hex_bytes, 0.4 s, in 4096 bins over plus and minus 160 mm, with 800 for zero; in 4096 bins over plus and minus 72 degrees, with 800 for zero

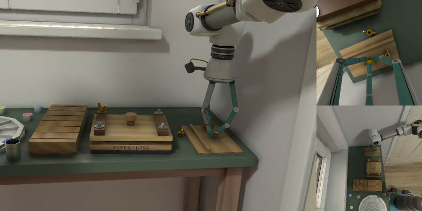R 171 351 906, -1 100 1, 66 0 75, 10, tips 0 -13 199, 12 7 199, -5 3 199. Base. Camera 380, 2 30 95, 100 -5 0

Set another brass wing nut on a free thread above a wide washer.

7FC8027BA800800800FFF800800800800800800800800800800800800
